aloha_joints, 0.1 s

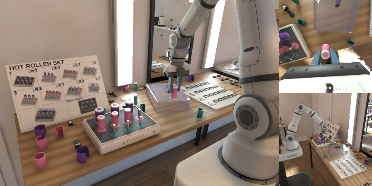R joints 13 19 120 -1 41 1, 487 -105 167, 0 -1 -100, -24 -97 1, 29. Torso joints 489. Base. Camera -124 524 533, 74 -52 -41, -56 -83 3
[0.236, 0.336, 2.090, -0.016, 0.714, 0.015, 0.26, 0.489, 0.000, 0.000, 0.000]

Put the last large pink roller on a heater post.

[0.110, 0.333, 2.076, -0.001, 0.731, 0.051, 0.17, 0.489, 0.000, 0.000, 0.000]
